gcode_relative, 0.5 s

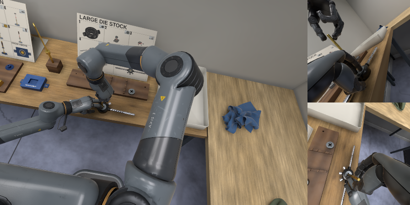R 496 5 179, 19 43 -88, -36 -81 -47, 16, tips 17 31 124, 25 63 125, 6 63 125, -13 40 67. L 476 36 29, 33 -39 -86, -51 69 -51, 30, tips 17 -24 123, 26 -70 125, 6 -70 124, -13 -40 67. Base. Camera 112 -178 882, 48 -8 -87, 15 -97 18

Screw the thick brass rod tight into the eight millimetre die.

T1 G91 G1 X1.8 Y2.4 Z0.0 A0.2 B-0.1 C61.1 S15.8
T2 G91 G1 X0.0 Y0.0 Z0.0 A0.0 B0.0 C0.0 S15.1
